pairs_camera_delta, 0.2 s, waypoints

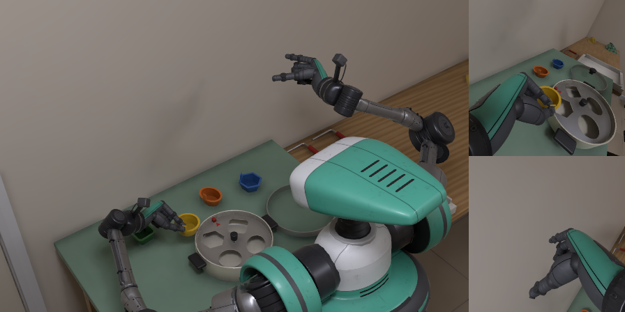R 128 -235 1696, -94 -14 32, 34 -59 73, 72, tips 15 -12 123, 15 106 124, 6 44 75, -10 40 66, -21 39 60. L -148 194 1795, 78 49 39, -3 65 -76, 0, tips 16 -36 124, 17 -50 125, 6 -45 63, -10 -43 56, -22 -42 51. Base. Camera 2286, -2 -76 -65

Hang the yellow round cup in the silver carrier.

R: position x=+0 y=+0 z=+0 grip=-1 thumb thumb_x=+0 thumb_y=+0 thumb_z=+0 index index_x=+0 index_y=+0 index_z=+0 middle middle_x=+0 middle_y=-1 middle_z=+0 ring ring_x=+0 ring_y=+0 ring_z=+0 little little_x=+0 little_y=+0 little_z=+0 | L: position x=+18 y=+4 z=-8 rotation rx=+0.2 ry=+7.6 rz=+6.5 grip=+1 thumb thumb_x=+2 thumb_y=-13 thumb_z=-5 index index_x=+1 index_y=+6 index_z=-3 middle middle_x=+0 middle_y=+0 middle_z=+0 ring ring_x=+0 ring_y=+0 ring_z=+0 little little_x=+1 little_y=+1 little_z=+1 | base forward=+0 left=+0 turn_left=+0.0
